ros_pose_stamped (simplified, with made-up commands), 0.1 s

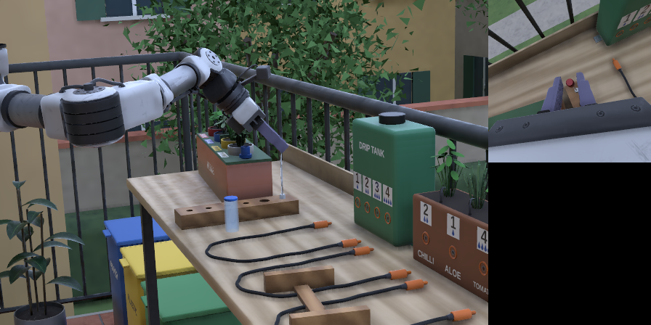R 826 -59 145, 67 -11 -73, -17 -98 -1, 25. Base. Camera 341 -1628 467, 24 95 -21, 96 -26 -5
pose: {position: {x: 0.8256, y: -0.0593, z: 0.1455}, orientation: {x: 0.927, y: -0.083, z: 0.364, w: 0.026}}
gripper: {position: 0.0246}
base: {forward: 0.0000, left: 0.0000, turn_left: 0.000}

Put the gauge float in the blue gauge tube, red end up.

pose: {position: {x: 0.8256, y: -0.0596, z: 0.1456}, orientation: {x: 0.927, y: -0.083, z: 0.364, w: 0.026}}
gripper: {position: 0.0096}
